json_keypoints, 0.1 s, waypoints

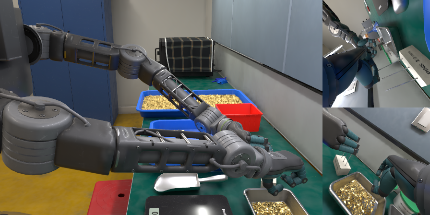R 809 -56 96, 36 21 -91, 79 45 42, 6, tips 18 31 107, 18 62 108, 7 43 74, -10 40 66. L 806 73 127, 98 -11 -13, 11 99 -6, 0, tips 17 -40 106, 19 -50 108, 7 -44 64, -10 -43 57. Base. Camera 610 -674 488, -15 94 -31, 99 15 -2
{"right": {"points": [766.0, -81.8, 204.9, 798.7, -62.0, 90.4, 819.5, -50.3, 101.3], "thumb": [17.8, 31.4, 106.5], "index": [18.1, 62.3, 107.8], "middle": [6.6, 43.0, 73.8], "ring": [-9.9, 40.3, 65.6]}, "left": {"points": [687.5, 86.2, 143.4, 806.7, 82.7, 126.9, 804.6, 62.8, 128.0], "thumb": [17.1, -39.5, 106.0], "index": [19.4, -50.4, 107.9], "middle": [6.5, -44.5, 64.4], "ring": [-9.9, -42.8, 56.7]}, "base": [0.0, 0.0, 0.000]}

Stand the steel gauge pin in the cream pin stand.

{"right": {"points": [766.9, -81.7, 206.5, 798.6, -62.1, 91.7, 819.3, -50.6, 102.3], "thumb": [17.7, 31.0, 106.6], "index": [18.7, 62.5, 107.9], "middle": [6.6, 43.1, 73.9], "ring": [-9.9, 40.3, 65.7]}, "left": {"points": [687.5, 86.2, 137.8, 806.7, 82.8, 121.4, 804.6, 62.9, 122.5], "thumb": [18.1, -43.5, 104.0], "index": [20.2, -46.3, 104.9], "middle": [6.5, -44.6, 63.8], "ring": [-9.9, -42.8, 56.8]}, "base": [-0.1, -0.6, 0.000]}
